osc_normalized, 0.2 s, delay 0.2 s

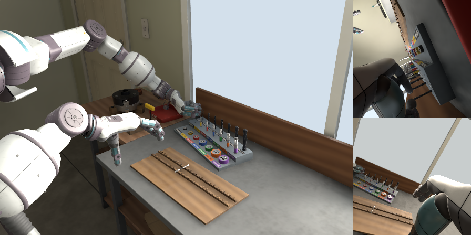R 578 162 279, 12 38 -92, 58 73 37, 119, tips 21 -14 152, 30 130 154, 6 130 154. L 523 843 92, 92 34 -20, -34 94 3, 5, tips 25 -40 133, 27 -76 135, 9 -55 92. Base. Camera 1068 -556 790, -40 81 -44, 91 42 -5

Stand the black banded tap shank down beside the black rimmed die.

[0.000, 0.000, 0.000, 0.000, 0.000, 0.000, -1.00, 0.000, 0.000, 0.000, 0.000, 0.000, 0.000, 0.000, 0.000, 0.000, -0.064, -0.021, 0.114, 0.000, 0.000, 0.000, 0.91, 0.000, 0.000, 0.000, -0.006, 0.000, 0.000, 0.000, 0.000, 0.000, 0.000, 0.000, 0.000]
